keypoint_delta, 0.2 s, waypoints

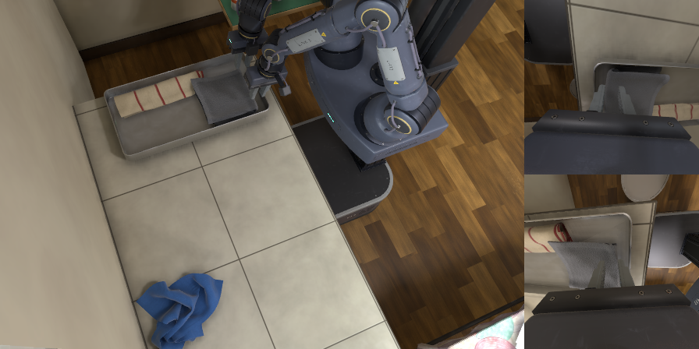R 16 1139 846, -13 98 -12, 91 17 39, 23. L 63 1139 740, -18 98 0, -91 -17 -39, 23. Base. Camera 1230, 6 92 38, 100 -7 0

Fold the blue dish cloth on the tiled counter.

R499486501507502500507500500 L499486498505502502506500502
